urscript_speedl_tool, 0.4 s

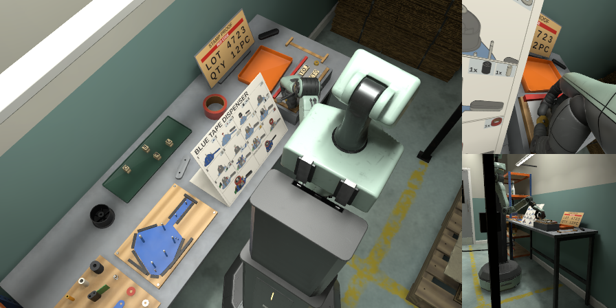R 197 1360 1027, -1 100 1, -21 -1 98, 6, tips 18 37 129, 24 71 131, 8 54 76, -13 51 68. Base. Camera 2296, -2 87 50, 100 2 0

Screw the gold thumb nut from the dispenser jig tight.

speedl(in_tool([0.001, 0.001, 0.000, 0.00, 0.00, 0.00]), a=5)
rq_move(233)
set_thumb([-0.003, -0.013, 0.002])
set_index([-0.002, 0.013, 0.002])
set_middle([0.000, 0.000, 0.000])
set_ring([0.000, 0.000, 0.000])
set_base([0.000, 0.000, -0.002])
